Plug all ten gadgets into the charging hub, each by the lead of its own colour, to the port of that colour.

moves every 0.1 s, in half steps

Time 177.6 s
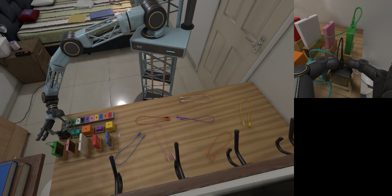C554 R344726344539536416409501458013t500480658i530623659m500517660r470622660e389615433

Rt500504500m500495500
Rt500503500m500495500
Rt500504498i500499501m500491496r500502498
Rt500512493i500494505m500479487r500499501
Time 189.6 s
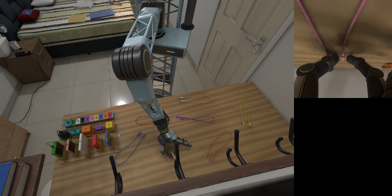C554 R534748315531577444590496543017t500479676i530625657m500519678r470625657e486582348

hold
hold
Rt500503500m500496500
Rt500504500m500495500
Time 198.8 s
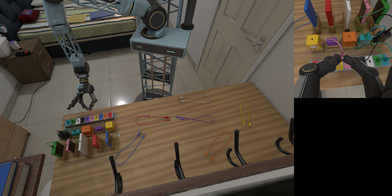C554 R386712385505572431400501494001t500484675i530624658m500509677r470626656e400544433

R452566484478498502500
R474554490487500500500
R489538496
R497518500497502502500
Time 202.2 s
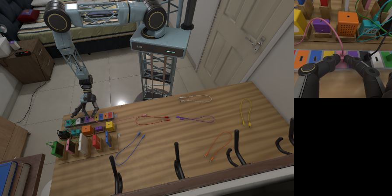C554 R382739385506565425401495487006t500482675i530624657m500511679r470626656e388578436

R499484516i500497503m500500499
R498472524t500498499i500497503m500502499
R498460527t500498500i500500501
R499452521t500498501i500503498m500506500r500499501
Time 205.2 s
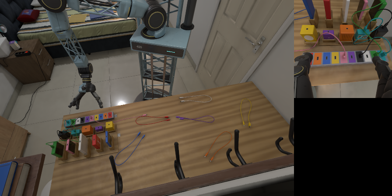C554 R386718393500569428400494494149t500413677i530624657m500585679r470625656e393554439

R566494494524530499500t500510499m500490499
R565496493526532498500t500509499m500490499
R562496492526532498500t500507500m500490500
R559496495528534496500t500506500m500490500
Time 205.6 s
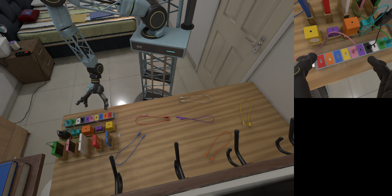C554 R400717392486581443402494517125t500424676i530624657m500572678r470625656e402545426

R556498494528534494500t500506500m500489500
R557498492528536491500t500507500m500488500
R555496490528538491500t500508500m500488500
R557496492530540487500t500508499m500488500
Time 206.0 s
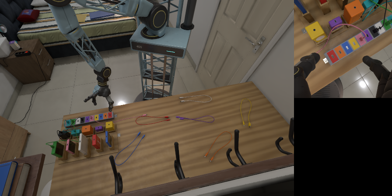C554 R412717392478592466409494542105t500431676i530624657m500559678r470625656e418538406

R558496490531544484500t500508500m500488500
R561498491531546481500t500508500m500488496
R560498489531546478500t500509500m500488491
R560496489529546475500t500510500m500489486
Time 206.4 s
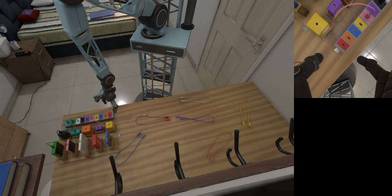C554 R425716392485599494428493569081t500439676i530624657m500543674r470625657e436532390

R561496491525546473500t500510500m500490486
R559498492524546472500t500510499m500490490
R559498492520546470500t500510495m500490495
R562498492518546468500t500511490m500490499e488512501
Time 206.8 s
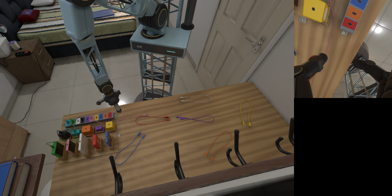C554 R439716391506599512454492588057t500451675i530624657m500531660r470625657e445531384

R566500497514544466500t500511486m500495500e467518513
R566504497511542466500t500510486m500495500e450524521
R565510495508538471500t500510490m500496500
R553518497504530476500t500508495
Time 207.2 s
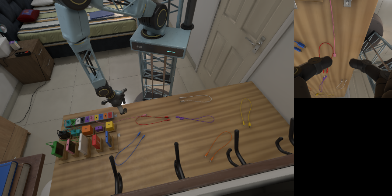C554 R455716391533593515482490598035t500465659i530624657m500524660r470625657e437536387

R533526497502518486500t500507499
R513530500t500506501
R504520499t500506501
R500508500499500498500t500502500m500497499r500499501
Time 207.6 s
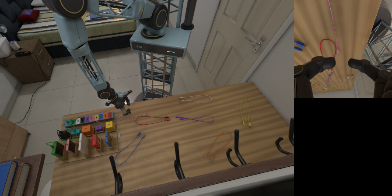C554 R460721391540591514489490599026t500472658i530624657m500522660r470625657e431542387

Rt500505498i500496504m500491496r500494505
Rt500502500i500500499m500501500r500500501
Rt500502499i500499500m500499499r500500501
Rt500501501i500502498m500505502r500503498
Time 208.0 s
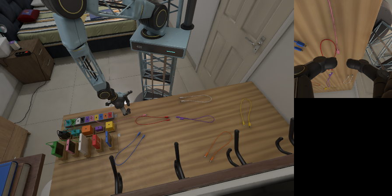C554 R460721391540591513489490599020t500475658i530622658m500519659r470623658e430542388

R497500500t500501500
Ri500502499
hold
hold
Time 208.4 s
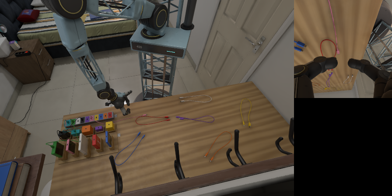C554 R459721391540591513489490599022t500476658i530625656m500521660r470624657e430542388

R510494500
R524492499
R544504499
R563520499500496497500
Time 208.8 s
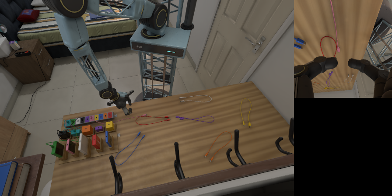C554 R465721390540591513489490599022t500476658i530625657m500521660r470625657e432542387

R574532498500490497500
R579538497502484499500
R570542499500486500500
R553542500500490500500
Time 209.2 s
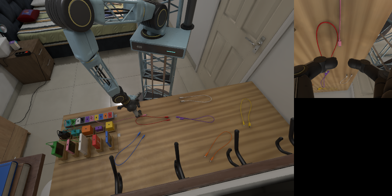C554 R481729390540590517480490597022t500476658i530625657m500521660r470625657e436551378

R526536500500494500500
R509528498
R503516500
hold
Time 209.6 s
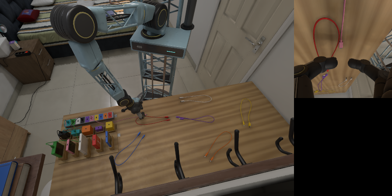C554 R484735390539590519477490597022t500476658i530625657m500521660r470625657e437558374

hold
hold
R500528500
R502556499
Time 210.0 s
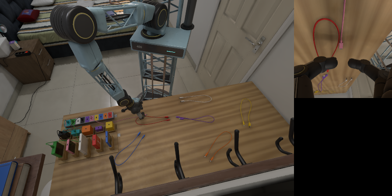C554 R484737390539590518477490597022t500476658i530625657m500521660r470625657e436561374

R503568500500502500500
R500562500
R500548500
R500532500
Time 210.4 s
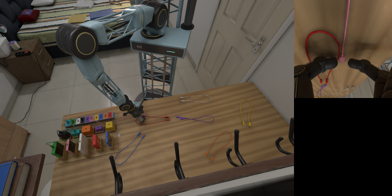C554 R484750390540590518478490597022t500476658i530625657m500521660r470625657e433574372

R500516500
hold
hold
Rt500501501m500498500
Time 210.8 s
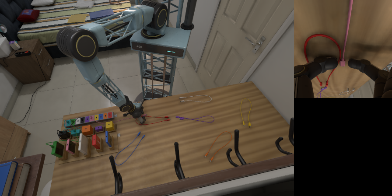C554 R485752390539590518478490597021t500476657i530625657m500521660r470625657e433576372

Rt500504501m500495500
hold
Rt500504501m500495500
Rt500503501m500495500
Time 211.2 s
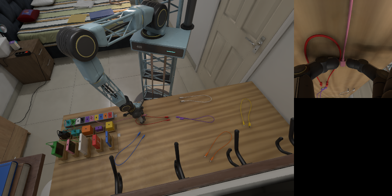C554 R484752390539590518478491597013t500480657i530625657m500517660r470625657e432576372

R500502503502500499500m500495500
Rt500503501m500495500
Rt500503501m500499500
Rt500504501m500501500
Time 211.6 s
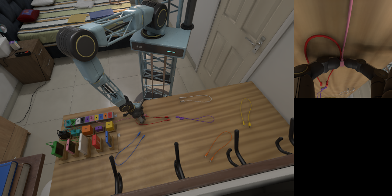C554 R484752390540590518478490597008t500482657i530625657m500513660r470625657e432576372

hold
Rt500504500
Rt500504500
Rt500504500
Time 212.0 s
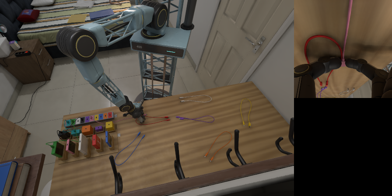C554 R484752390540590518478490597007t500485658i530625657m500515661r470625657e432576372

Rt500504500
Rt500499500m500498499
Rt500502499i500498501m500494497r500499501
Ri500497502r500498502
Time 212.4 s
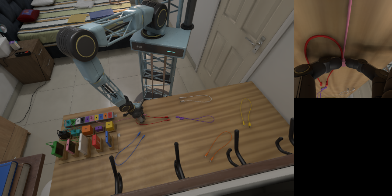C554 R484752390540590518478490597006t500485657i530624657m500515660r470624657e432576372

R501498502i500497502m500494497r500497503
R501492502i500496504
R501488502r500498502
R500484500t500503498i500495504m500494497r500498502
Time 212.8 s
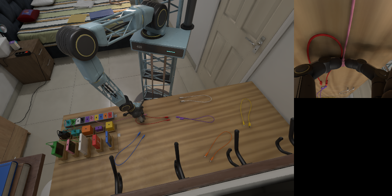C554 R484751391540590518478490597005t500485658i530621661m500514660r470622660e433575372

Rt500504498i500498502m500493497r500497503
Ri500498501r500496503
Rt500505497i500496503m500492496r500496503
Rm500491496r500497502
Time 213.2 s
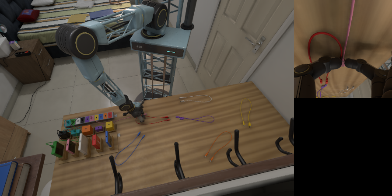C554 R484750390540590518478490597005t500485658i530616664m500514660r470615665e433574372

R500496500t500506497i500493505m500490495
R494478499t500507496i500494504r500501499
R486458498i500495503m500489494r500502499e500456513
R465440494498500507500t500508495i500495503m500488493
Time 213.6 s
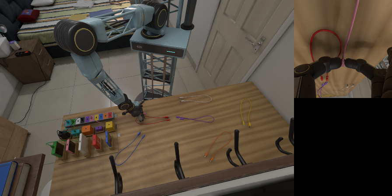C554 R483745390539590518478490597005t500485658i530609669m500513660r470610669e433569374

R445430492497498515500i500494503m500487493r500502499
R425428485494498525500t500509495i500494503m500486492
R413430482493496533500i500495503
R408436483493496541500t500510494i500498501m500485491
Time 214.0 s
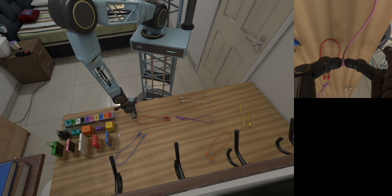C554 R467730387523596514478491597005t500485658i530603672m500513660r470611668e442547376

R407442481493496543500i500501500m500484491r500502498
R408446480493496546500i500502499r500503498
R407446481491496547500t500511493i500503498m500483490r500504497
R410448481491496550500i500502498m500482490
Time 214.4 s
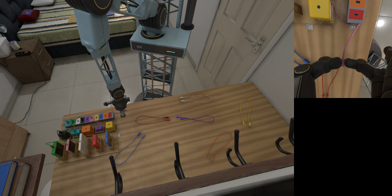C554 R446718383491599507478491597005t500485658i530604672m500513660r470611669e460533374

R411450483489496551500t500512493m500482489
R410452481490494553500t500512492m500481488e590498466
R408454483490496553500e585512462
R410454481489496551500t500513491i500500501m500480487e573524464
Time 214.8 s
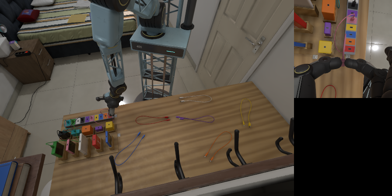C554 R425707378456590499478491597005t500485658i530606670m500513660r470611668e476530369

R409454484489496551500e556534464
R405452482489496551500t500514491i500498501m500478486r500502498e545542463
R404452481488498550500e536550462
R402452477488498547500t500515490i500498501m500477485r500502499e526556465
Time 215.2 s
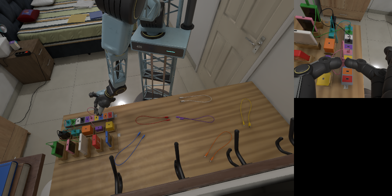C554 R405695374428569490479492597005t500485659i530604671m500513660r470609670e485537363

R400454472490498546500e516560468
R397456461491496540500t500516489i500498501m500476484e508560471
R398460450491498535500e499554476
R403470433493500523500t500517489i500498501m500475483r500499500e489536486
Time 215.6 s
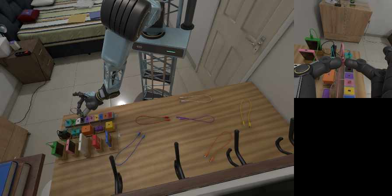C554 R383685365412545484479493597005t500485659i530602672m500513660r470612667e486547358

R412482416496500511500e485524494
R439500398t500518488i500498501m500473482r500497502e497528490
R466520384497500502500t500518487m500473481r500494504e513544480
R489538377i500497502m500472480r500493504e522560473
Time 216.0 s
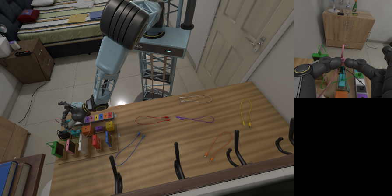C554 R369684344410541484480495598004t500486659i530601673m500513660r470609669e485553356

R499548382e526568472
R504552401t500519486i500497501m500471479r500497502e517568477
R504554424499498498500i500498501r500496502e508566481
R501550456t500520485i500498501m500470478r500495502
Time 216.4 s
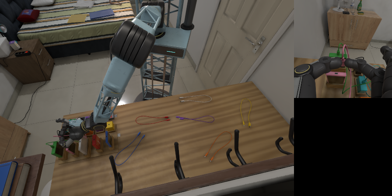C554 R369695323410540484480495598004t500485659i530597675m500513660r470603673e489567351

R499540483m500469477r500497501
R500524497i500498501r500496501
Rt500518487i500496502m500473481r500494503
Rt500515490i500493503m500477486r500491504
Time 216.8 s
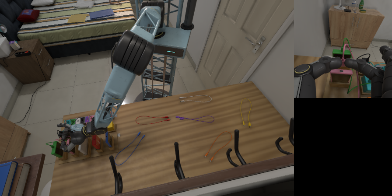C554 R369700321410541483479495598004t500485659i530596676m500513660r470597675e488573350

Rt500511492i500493503m500482489r500491504
R501502502t500510493i500496501m500485491r500496501
R501516502495502496500i500501500r500501500
R501528502492504493500
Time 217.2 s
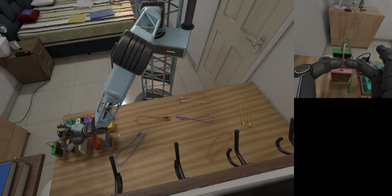C554 R369702321411541483480497598004t500485659i530590678m500513660r470590678e487573350

R498528501494502495500i500504499r500504499
R500520500i500502499r500502499
R500514500
R500510500
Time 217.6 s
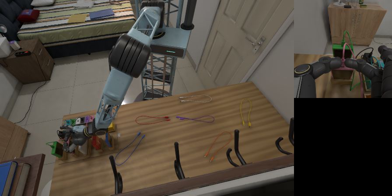C554 R369707321411543482481500598004t500485659i530593677m500513660r470593677e485576349

R500510500
R500510500
R500510500t500512492i500501499m500481489r500501499
Rt500514490m500478486
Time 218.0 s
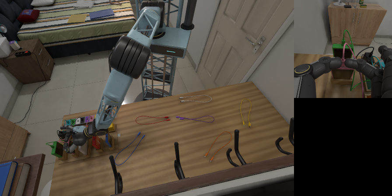C554 R369708321411543482481500598005t500485659i530594677m500513660r470594677e485577349

Rt500516489m500476484
Rt500518487m500473481
Rt500520485m500469477
R501512502
R501516502
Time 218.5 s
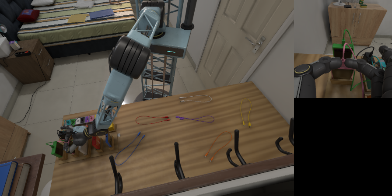C554 R369708321411543482480500598005t500486659i530595676m500513660r470595676e485577349

R500520500
R498518501
R501518502
hold
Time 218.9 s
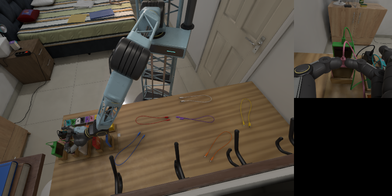C554 R369710321411543482480500598005t500485659i530595676m500513660r470595676e484579349

hold
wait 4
Rt500516489m500475483
R500502500t500506497m500491496
R503500500t500499500m500500501
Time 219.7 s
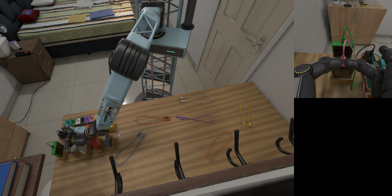C554 R369711321411543482480500598004t500485659i530595676m500513660r470595676e484579349

R506498501m500501500
R511496501t500499500
R518490504t500498500m500502500
R526478505t500495500i500513493m500504500r500513493
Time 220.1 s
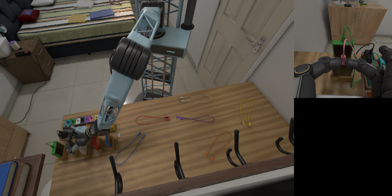C554 R372710321411543482480500598006t500485659i530595676m500514661r470595676e486578349

R531468507t500492500i500520489m500507500r500517491e531466501
R526458505t500491499m500509499r500522487
R519452505i500514490r500517489
R515452503i500512491m500504500r500513490
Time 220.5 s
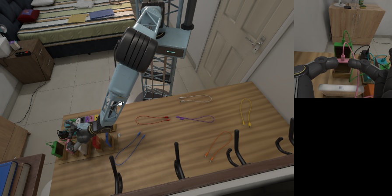C554 R377701323411543482480500598023t500476658i530614665m500522660r470616664e491569350

R514456502i500510492r500508494
R508472501i500506495r500505496
R501490502i500503497
hold
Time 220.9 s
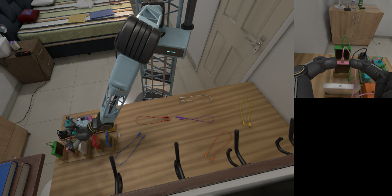C554 R379695323411543482480500598026t500474658i530623658m500524660r470625657e493563351

R500500500
hold
hold
Rt500498503m500502502
Rt500485514m500516513
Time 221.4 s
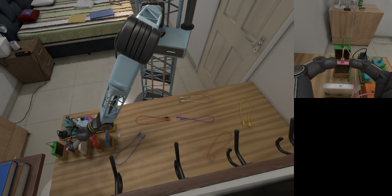C554 R379695323411543482480500598027t500474658i530624657m500524661r470625657e493563351

Rt500460521m500541520
Rt500443516m500552516
Rt500449506m500546506
Rt500466498m500531498
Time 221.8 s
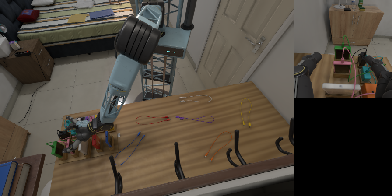C554 R379695323411543482480500598126t500425679i530624657m500574681r470625657e493563351

Rt500483496
hold
Rt500497499
R506494505500498497500t500502500m500497500
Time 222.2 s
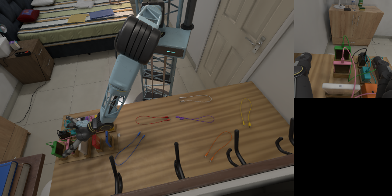C554 R379695323411543482480500598152t500409676i530624657m500590678r470625657e493563351

R519486511502496496500t500506500m500493500
R539486521501490492500t500509500m500490500
R564496534503482485500t500510500m500489500
R580504544508474478500t500510500m500489500
